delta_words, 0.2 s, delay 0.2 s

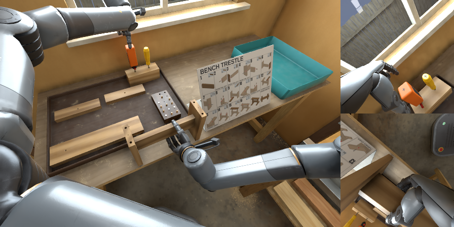R 16 554 331, -43 1 90, 1 100 0, 63, tips 17 5 124, 27 85 125, 6 85 124, -16 85 121. L -204 388 733, -1 100 4, 31 4 -95, 60, tips 17 5 124, 28 -98 125, 6 -44 75, -13 -41 67. Base. Camera 1499, 0 80 60, 100 0 0

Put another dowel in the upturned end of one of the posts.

R right 1 down 6 near 1 tipnear 1 close 15t504551487i501475496m498486498r495494500 L right 31 down 12 near 14 cw 7 close 30t500478484i498520484m500500500r500500500 B500500500
